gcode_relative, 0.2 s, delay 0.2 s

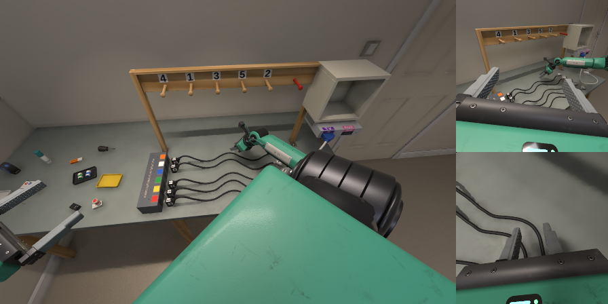R 541 -576 83, 66 8 -75, 13 -99 1, 38. L 470 70 470, 24 -97 -7, -96 -23 -16, 110. Camera 107 -59 802, 45 -48 -75, -73 -68 0

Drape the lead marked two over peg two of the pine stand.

T1 G91 G1 X4.2 Y-1.5 Z-21.4 A0.1 B0.1 C0.5 S38.0
T2 G91 G1 X0.0 Y-0.1 Z0.0
